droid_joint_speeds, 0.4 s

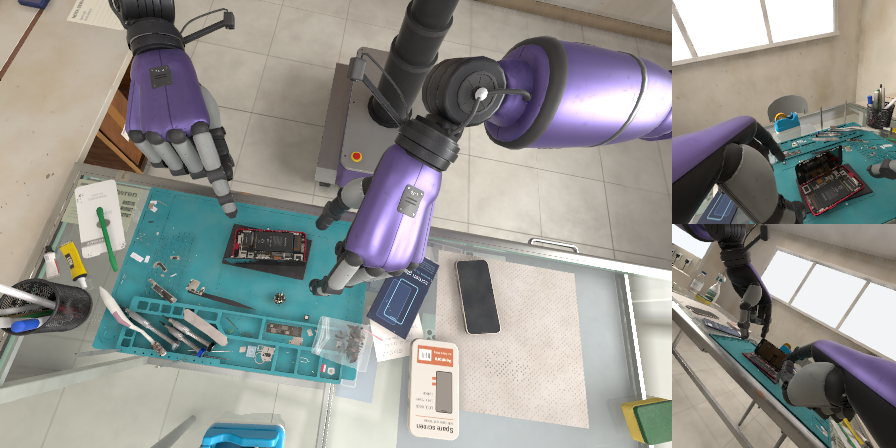R joints 0 70 -14 119 42 -18 28, 715 -452 809, 43 27 -86, 81 31 50, 0, tips 57 137 165, 51 192 212, 9 70 112, -17 66 103, -38 66 95. L joints 79 7 -86 87 28 -66 100, 846 -215 869, 16 -42 -89, -99 -6 -15, 63, tips 26 -20 218, 26 -143 219, 11 -76 130, -17 -71 116, -37 -68 104. Torso joints 404. Camera 973 -232 1423, -32 6 -95, -15 98 11

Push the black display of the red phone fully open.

[-0.05, 0.05, 0.03, 0.00, 0.02, 0.04, 0.00, 1.00, 0.000, 0.000, 0.000, 0.000, 0.000, 0.000, 0.000, 0.000, 0.000, 0.000, 0.000, 0.000, 0.000, 0.000, 0.000, 0.01, 0.08, 0.03, 0.10, 0.03, -0.05, -0.02, 0.63, 0.000, 0.000, 0.000, 0.000, 0.000, 0.000, 0.000, 0.000, 0.000, 0.000, 0.000, 0.000, 0.000, 0.000, 0.000, 0.000]
